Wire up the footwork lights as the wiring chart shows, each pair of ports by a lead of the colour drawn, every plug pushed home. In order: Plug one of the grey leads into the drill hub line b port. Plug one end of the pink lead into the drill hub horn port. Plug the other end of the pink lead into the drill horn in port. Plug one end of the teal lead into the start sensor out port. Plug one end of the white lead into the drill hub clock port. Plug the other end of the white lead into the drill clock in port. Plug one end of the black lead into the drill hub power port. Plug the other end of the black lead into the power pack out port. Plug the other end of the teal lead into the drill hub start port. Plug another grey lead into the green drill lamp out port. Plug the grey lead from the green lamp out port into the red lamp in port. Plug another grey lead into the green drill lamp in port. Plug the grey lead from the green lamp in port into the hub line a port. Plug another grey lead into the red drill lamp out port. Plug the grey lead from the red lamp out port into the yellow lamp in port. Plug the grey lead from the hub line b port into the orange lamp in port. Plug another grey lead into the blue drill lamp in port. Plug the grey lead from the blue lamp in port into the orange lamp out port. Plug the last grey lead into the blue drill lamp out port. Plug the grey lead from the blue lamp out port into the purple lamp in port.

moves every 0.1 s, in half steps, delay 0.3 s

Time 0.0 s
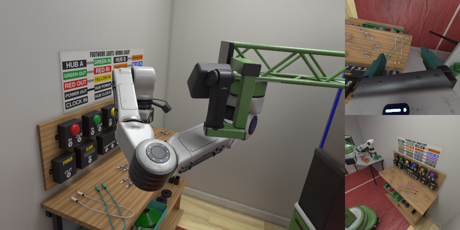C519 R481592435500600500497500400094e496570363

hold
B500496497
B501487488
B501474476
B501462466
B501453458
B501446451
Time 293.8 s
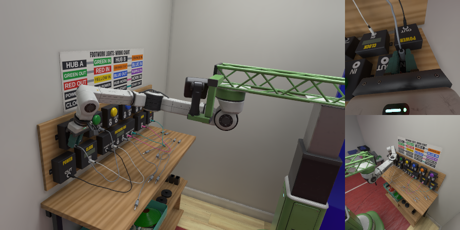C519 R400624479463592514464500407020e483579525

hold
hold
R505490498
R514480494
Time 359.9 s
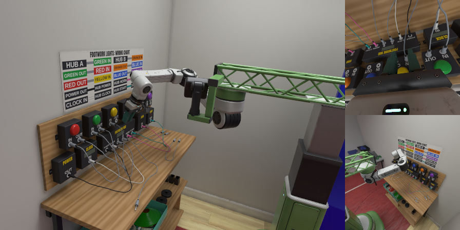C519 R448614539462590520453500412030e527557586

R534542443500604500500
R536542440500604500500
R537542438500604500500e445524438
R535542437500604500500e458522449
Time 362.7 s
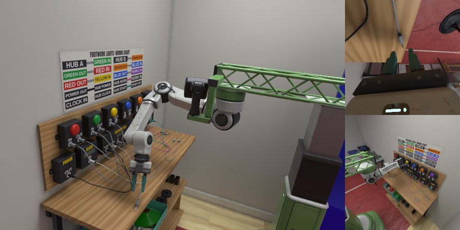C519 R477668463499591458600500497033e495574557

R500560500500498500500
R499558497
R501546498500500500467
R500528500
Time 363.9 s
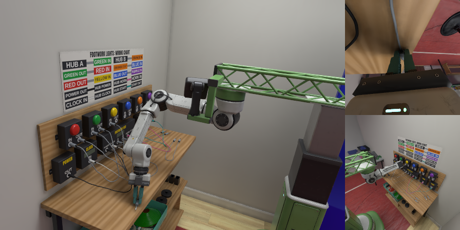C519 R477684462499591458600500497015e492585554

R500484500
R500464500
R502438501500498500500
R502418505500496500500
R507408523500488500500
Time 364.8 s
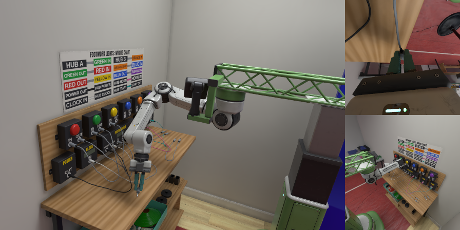C519 R478665466501591458600500503014e496575559

R526426612499446497500
R527428613500444500500
R527428615500444500500e568488553
R527428615501444498500
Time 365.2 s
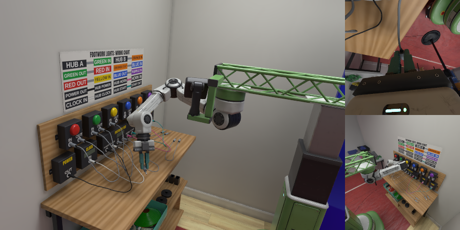C519 R482649485514591460594500535014e509571576

R526428617501444498500
R525430614501442498500
R524436611501438498500
R520452601501424498500
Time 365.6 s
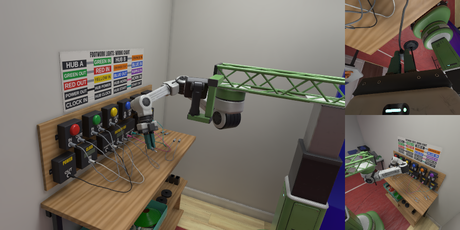C519 R487636506526591468576501564014e524568587

R516468592500410500500
R510482585500400500500
R510490580503394499500e498486495
R505494576503390499500e509460491
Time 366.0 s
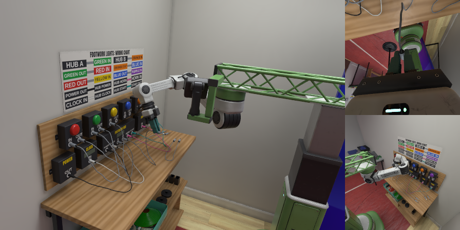C519 R491623529538591483540501592014e533563591

R504494575502390501500e521460497
R501492576500390500500e536474508
R498494572500390500500
R497494570500390500500
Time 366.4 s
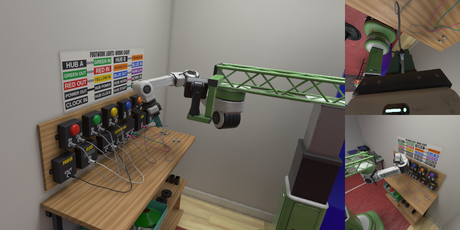C519 R493620548538591517458500591014e534559590

R497492570500392500500
R496492573500396500500
R491492578500400500500
R489490583499406502500
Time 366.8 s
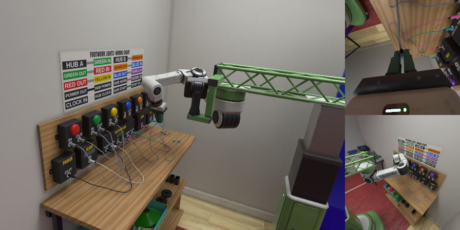C519 R493619563514591539406500534014e544555594

R490490586499410502500
R489490588500414500500
R487492587502418501500
R485494586502422501500
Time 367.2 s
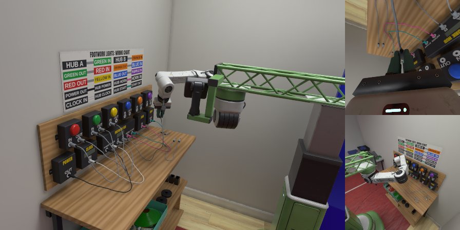C519 R492617577489591540404500473014e566558600

R475498584500428500500
R455508580500438500500
R431522569502456501500
R414534554502478501500
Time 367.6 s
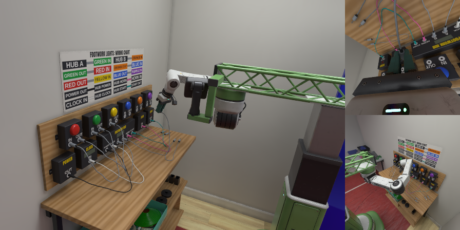C519 R488615598467591524441500419014e586568603

R413536538
R427530527
R449520518
R469510509
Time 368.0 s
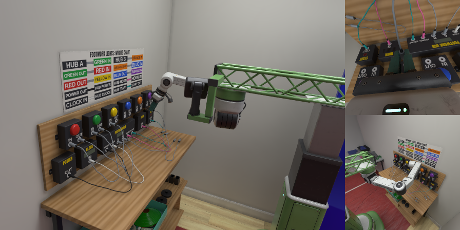C519 R474621611462591514464499407014e580578605

R485504504
hold
hold
hold
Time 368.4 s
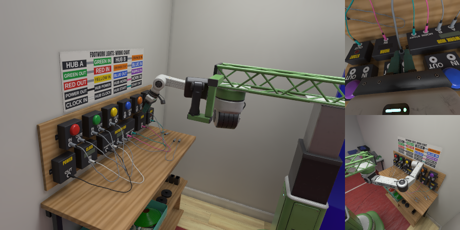C519 R464624615462591515463500407014e569580605

hold
hold
R496498500
R493498501
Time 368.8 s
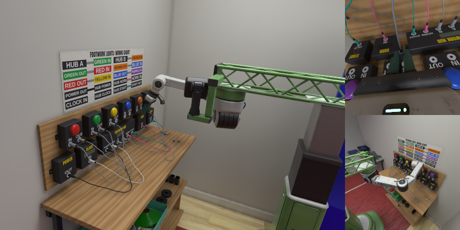C519 R464624615461591515464500407014e568580605

R492498503
R489500504
R487500505
R487500505
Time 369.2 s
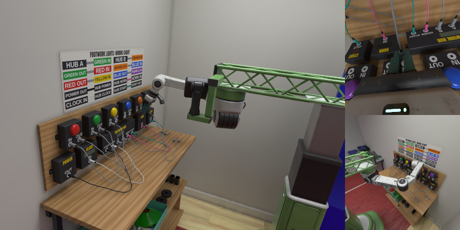C519 R463624615461591515463500407014e568580605

R486498506
R481500507
R479500507
R478500509
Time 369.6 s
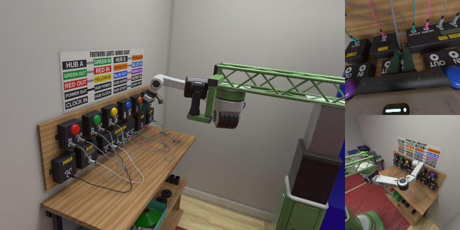C519 R460624616461591515464500407014e565580605

R478500509
R475500510
R473500509
R479500507
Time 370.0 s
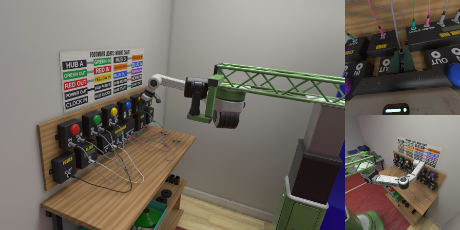C519 R457624617462592514464500407014e561580604

hold
hold
R492500503504498506516
R496500500
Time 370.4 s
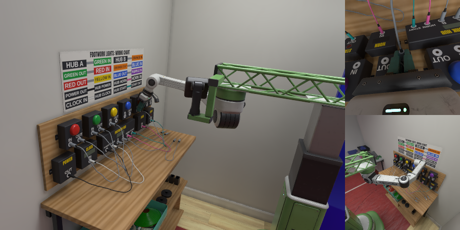C519 R455624618463592514463500407014e558580603

R497500501
R498500499501500503500
hold
hold
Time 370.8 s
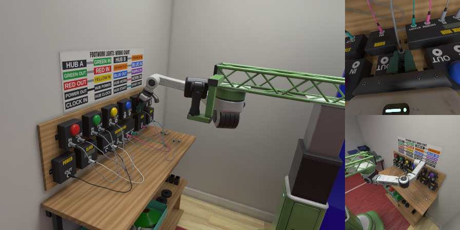C519 R454624618462591515464500407022e558580604

hold
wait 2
R505492498
R516482494
R532468489
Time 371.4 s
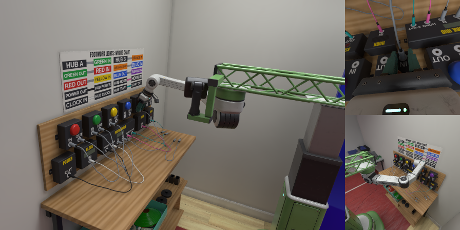C519 R454624618461591515464500407030e558580604

R549460481
R570456474500502500500e564480505
R590464470500506500500e585488503
R601488480498518499500e591490500
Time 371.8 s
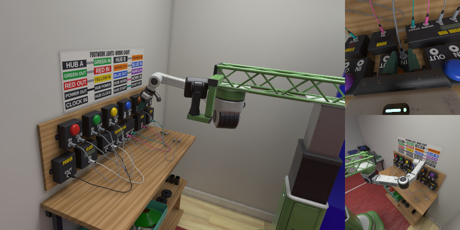C519 R459620617461591515464500407030e562579604

R603514494498532499500e591492495
R599544515498552499500e583504494
R598568532500566500500
R596582540500574500500
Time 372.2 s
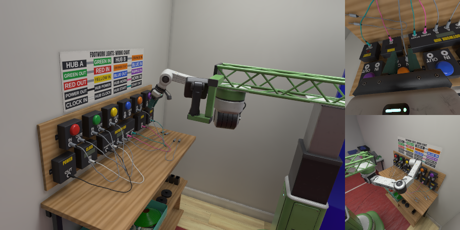C519 R477615612463591518456500410030e578575605

R596582540500576500500
R594586541500576500500
R588588543501576498500
R577594544499574497500e506546501
